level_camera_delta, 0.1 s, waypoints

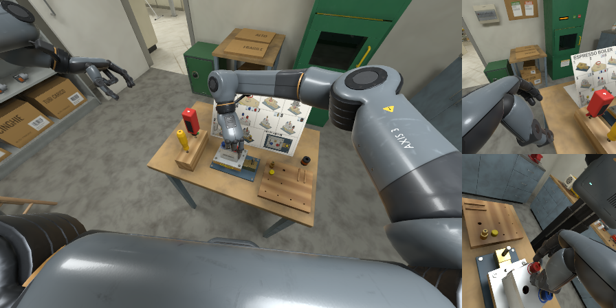R 15 464 346, -1 100 1, 26 1 -96, 10, tips 15 28 123, 25 65 125, 6 45 64, -13 42 57. L -384 322 493, 48 87 -15, -30 0 -96, 61, tips 17 -8 124, 27 -85 125, 6 -86 124, -13 -40 67. Base. Head 5 56. Camera 1436, 0 83 56, 100 0 0

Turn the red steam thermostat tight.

R502499498500426499501t500499500i500501500m500500507r500500507 L499500500500499500501t500500500i500500500r500499499 B500500501 E502497
